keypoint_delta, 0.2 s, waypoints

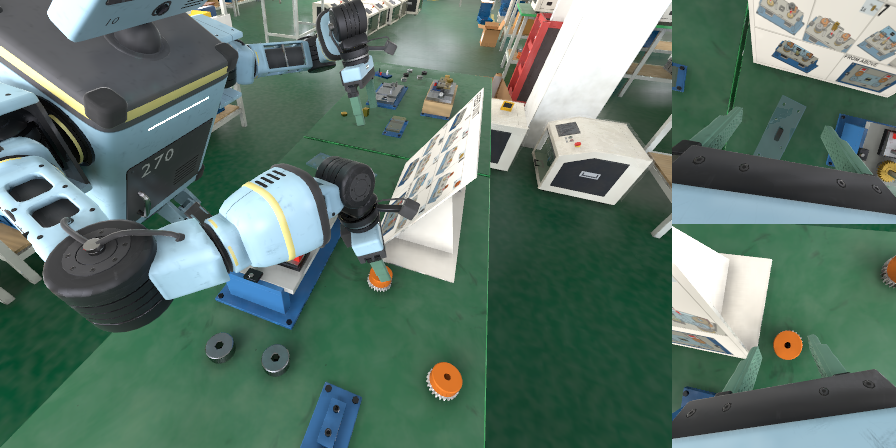R 102 463 381, 39 92 2, 2 1 -100, 66. L 91 337 788, 29 95 -11, -35 0 -94, 110. Base. Camera 533, 2 69 72, 100 -2 0

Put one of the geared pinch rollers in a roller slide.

R501524499502500497500500497 L500500500 B500500500
